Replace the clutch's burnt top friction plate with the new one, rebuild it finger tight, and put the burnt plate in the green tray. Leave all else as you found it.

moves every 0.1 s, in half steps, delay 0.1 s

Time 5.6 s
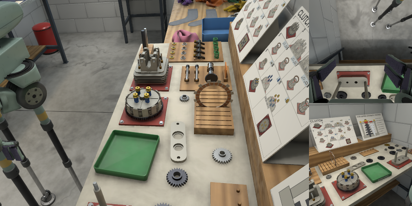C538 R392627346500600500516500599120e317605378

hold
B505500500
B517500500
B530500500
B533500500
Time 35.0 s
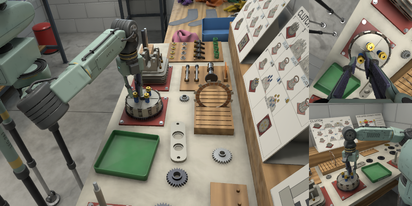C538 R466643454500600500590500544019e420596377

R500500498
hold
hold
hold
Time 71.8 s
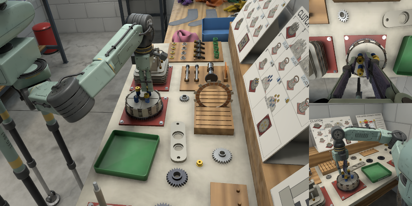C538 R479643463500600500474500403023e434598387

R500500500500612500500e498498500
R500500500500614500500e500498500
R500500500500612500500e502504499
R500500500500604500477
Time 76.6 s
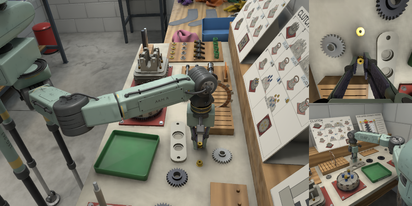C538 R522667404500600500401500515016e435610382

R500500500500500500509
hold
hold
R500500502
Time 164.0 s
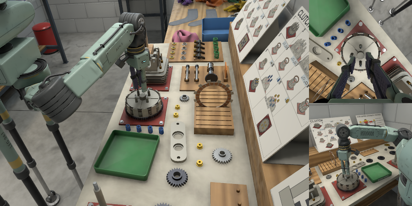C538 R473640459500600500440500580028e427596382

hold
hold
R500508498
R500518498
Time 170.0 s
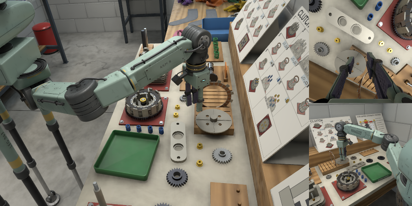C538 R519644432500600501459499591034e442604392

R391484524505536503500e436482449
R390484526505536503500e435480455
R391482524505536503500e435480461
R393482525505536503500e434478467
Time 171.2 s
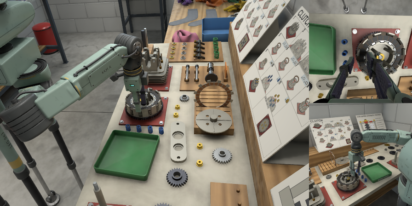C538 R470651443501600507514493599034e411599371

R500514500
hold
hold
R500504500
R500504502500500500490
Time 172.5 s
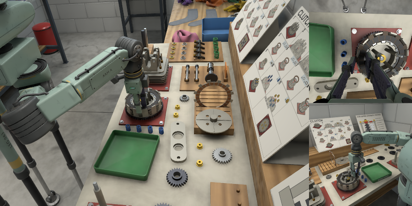C538 R470652443501600507514493599026e411601371

R500464500
R500456500
R500460500
R500468500
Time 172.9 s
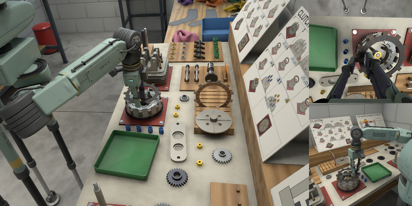C538 R470644443501600507514493599026e410597372

R500484500
R500494500
hold
hold
R500486498
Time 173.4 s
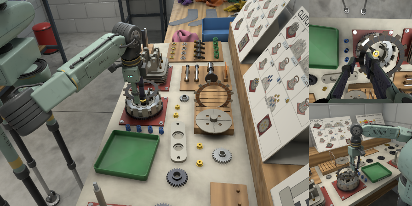C538 R470641443501600507514493599026e410596373

R500474490500496500500
R498480460500486500500e478506488
R497496431500478500500e465524475
R497510411500472500500e461542468
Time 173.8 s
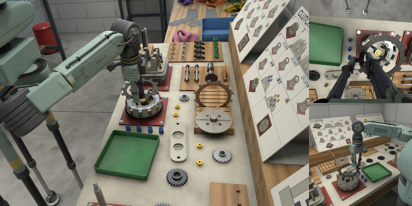C538 R470637437501600507508493599026e408596372

R496518406500470500500e461550468
R496524408500470500500e459542473
R496524408500468500500e449516481
R496526406498468500500e446508485
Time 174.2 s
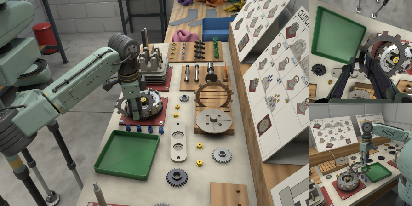C538 R469642415499600508482492598026e396606364

R496526410498470500500e451496492
R496528408500470500500e459506492
R497528411500470500500e467518490
R498532417498472500500e470506495
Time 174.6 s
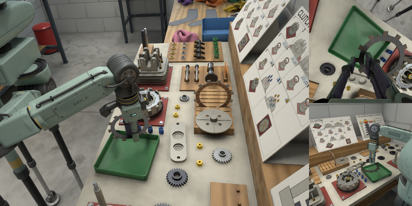C538 R469648395497600507461492592026e387608362

R498536425498476500500e474500498
R498532456498486500500e486508497
R499530485e493512496
R500520500
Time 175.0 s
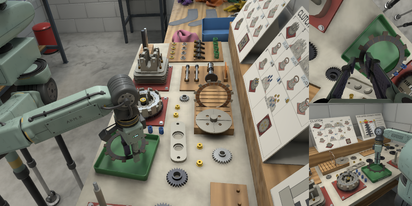C538 R468654385497600506450493586026e384609361

R500508502500500500500
R500500500
hold
R500500500
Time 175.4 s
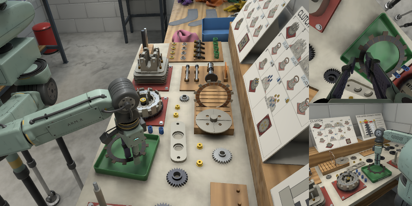C538 R468656385497600506450493586026e383610361

R501510502
R503522503
R504532501
R502536500
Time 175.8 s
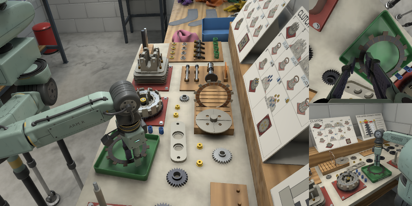C538 R469659385496600506450493586026e384611361

R500530500
R500520500
R500516500
R500514500
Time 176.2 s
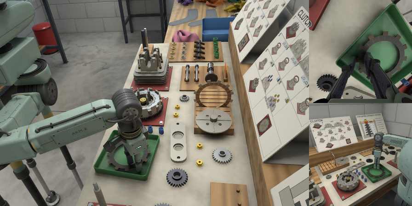C538 R469665385496600506450493586026e384615360

R500508500e498494501
R500502500500500500507e496492501
Re500498500
hold
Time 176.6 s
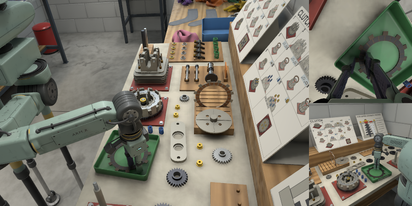C538 R469666385497600506450493586028e384614360

hold
hold
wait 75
R500486500
R500468500
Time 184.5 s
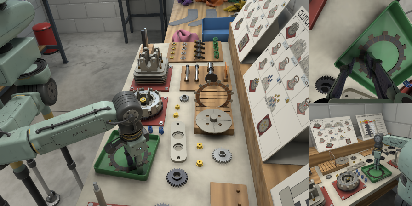C538 R469666385496600506450493586034e384615360

R504446499499500498500
R515434498498500491500
R549442492494500474500e499482504
R582456485491500454503e494496500
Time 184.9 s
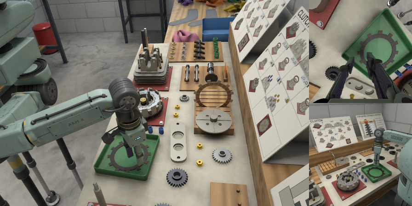C538 R471654385502600505450496586034e384611361

R601468482489500444500e491516496
R608472481486502439500e489528493
R608472481486502439500e496534493
R605472483488502439500e498544491
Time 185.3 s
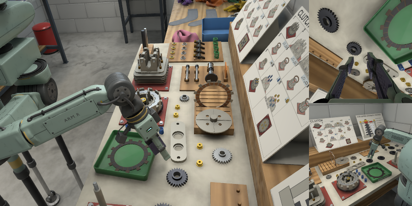C538 R496647381546589495456527586037e383614360

R599474483490502442500e502548492
R588478485488502448500e508550494
R563482489491500461500e505536497
R541488494494500474500e502524499
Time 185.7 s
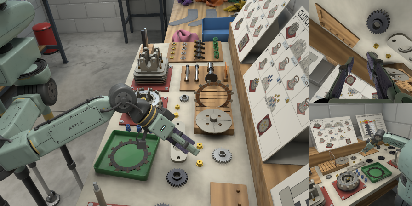C538 R514642377574567489470547583037e385623359

R519494497497500487500e502516499
hold
hold
hold
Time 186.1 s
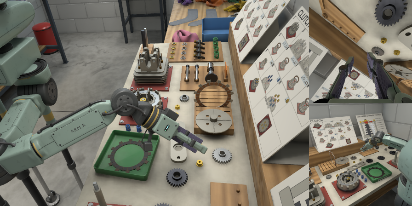C538 R516641377577562488473549583037e385625359

hold
hold
R502500500500500498500
R507496504501498496500
R517492508500496494500e506496501
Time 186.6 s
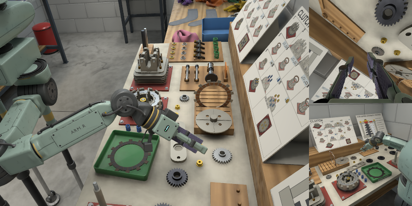C538 R517641377578562488473549583037e385625359

R528484513499494489500e512496501
R538478520498492483500e514496501
R545470526499488479500e516496502
R551466533500486475500e520498503
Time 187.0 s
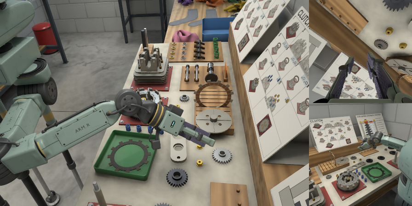C538 R525636381585552493474553581037e388624359

R557456543499482471500e524496504
R559450552498478467500e526496504
R558444558497476462500e528498505
R556438565496472460500e533494508
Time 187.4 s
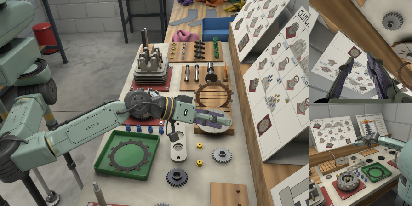C538 R537625392595531506475560576037e394623360

R552434571494470457500e537496509
R546430573491468454500e539498510
R538428571487466453500e541500510
R529434567481464452500
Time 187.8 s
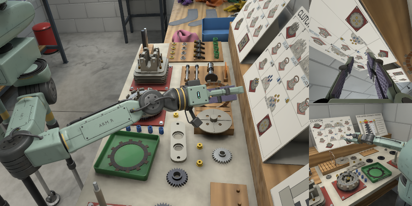C538 R547611407596501528480572566037e403621362

R521442563477464453500
R513454563471464452500e547504518
R503468561468466455500
R498488557465464458500
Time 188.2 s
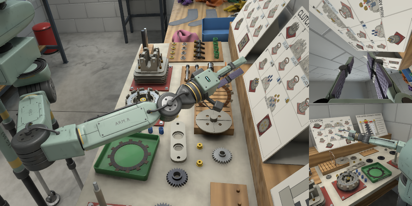C538 R550601421581479555493589545037e413621366

R491502553462464462500e550502523
R483520551459464465500
R476536546460464471500
R471546540461462476500
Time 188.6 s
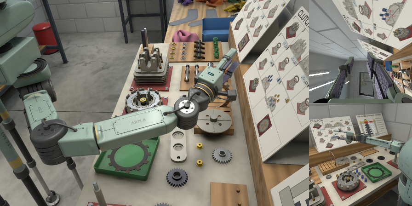C538 R548603430561479577507598521037e420620370

R471552534464464481500e539504524
R471556526467468485500
R471556518469470490500
R472552512471472493500
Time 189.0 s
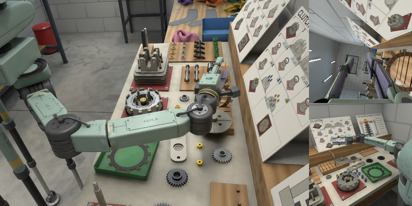C538 R542615437537495593518598498037e428620375

R474548506474476496500
R477540501480480497500e517498515
R484530498484484498500e516506512
R488522499488488499500
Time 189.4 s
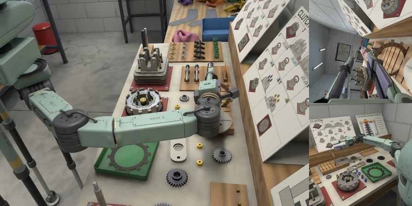C538 R536625438520512597523596484037e433620379

R494512500494494500500
hold
R500500500
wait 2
R500510500
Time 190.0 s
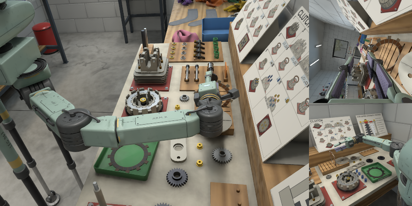C538 R535627438517515597523595481037e434620379

R500522500
R500534500
R500538500
R498534500
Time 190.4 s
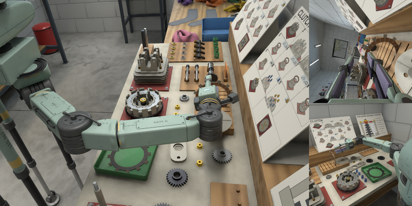C538 R535633438517515597523596482037e434623379

R498526500
R500514500
hold
hold
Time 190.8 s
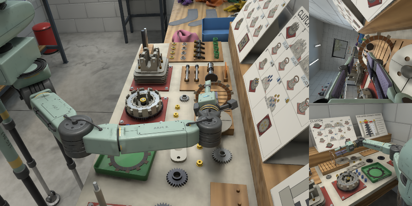C538 R535636438517515597523596482037e434625379

hold
R501500513
R504500524
R505500530
R505500530500502502500
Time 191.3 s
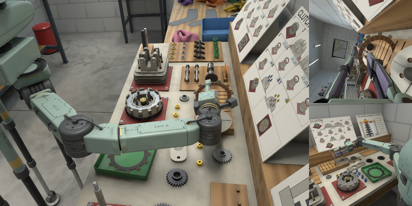C538 R535636440517515597523595481037e434625379

R503500528
R503500519500500500500
R501500511
hold
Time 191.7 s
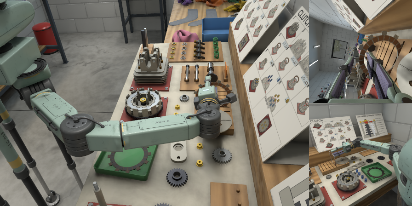C538 R536636446518515597522596481037e435625380

hold
R500500498500500500486
hold
hold
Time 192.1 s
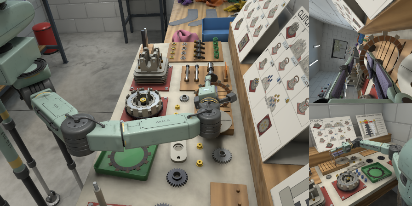C538 R536636446518515597522596481030e435625380

hold
hold
hold
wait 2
R500490500e500486502
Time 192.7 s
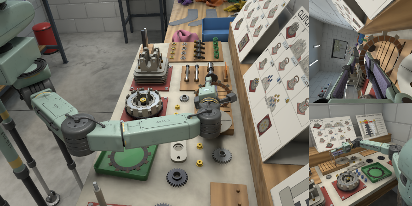C538 R536637446518515597522596481026e435625380

R500480500
R500468500
R500462500
R500462500
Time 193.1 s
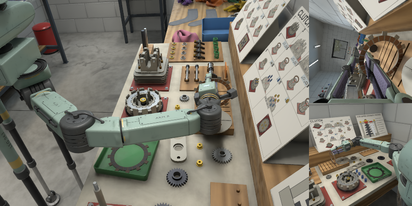C538 R536632446518515597523596481026e435622380

R500466500
R500478500
hold
hold
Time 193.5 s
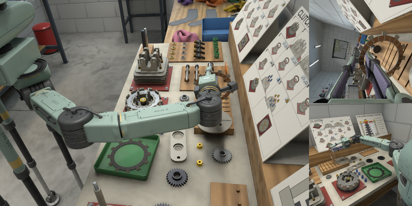C538 R536626446518515597523596481026e435619381

hold
R488498505492502500500
R476494513481504503500
R453496523466506506500
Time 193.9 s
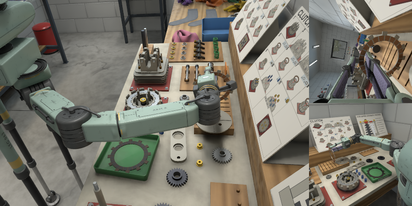C538 R535626447519519596522595477026e434618380

R435502531454506509500
R425506535448508512500e435388503
R425506535446508511500e443400513
R423506536445508513500e452412521
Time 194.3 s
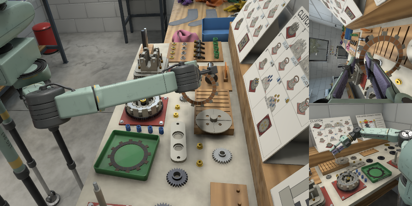C538 R521626453522551583513583446026e422598378

R423504535447508514500e464424528
R423506535447508516500e482450524
R423508536444508517500e503476519
R425512535447508516500e524492520
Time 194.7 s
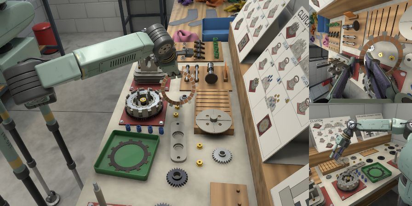C538 R504628461519582554502555417026e414581383

R426514533448508518500e538496528
R424520533448510518500e552498538
R423524535448510520500e564500549
R425526535450508520500e572502559
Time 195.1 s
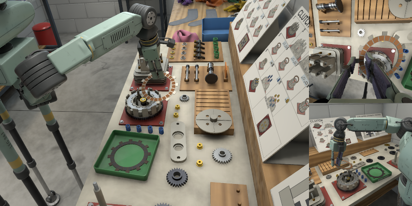C538 R488631468511598518491519402026e420580389

R428532534452508521500e577510564
R451550523468506515500e570538540
R477562511484502508500e561564511
R491556502e545566495
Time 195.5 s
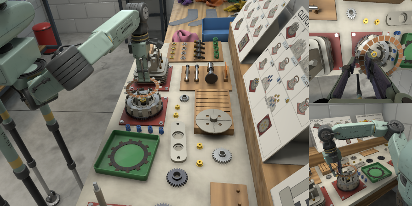C538 R476640474500599488485488402026e435583399

R498538501e524542494
R500520502500500500500e509518496
R500506500
hold
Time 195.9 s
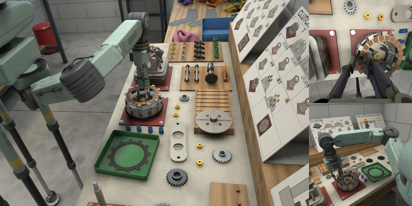C538 R475647474499599487485487402026e441592398

hold
R500506500
R500514500
R498518500
